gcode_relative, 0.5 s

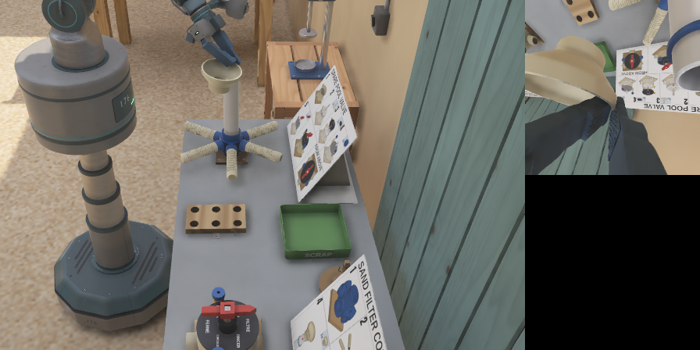R 532 -6 416, 66 -24 -71, 31 95 -3, 3. Base. Camera 899 -1351 1192, -15 74 -65, 97 22 3

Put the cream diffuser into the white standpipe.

G91 G1 X-36.5 Y73.3 Z42.8 A1.3 B-1.6 C5.8 S0.0
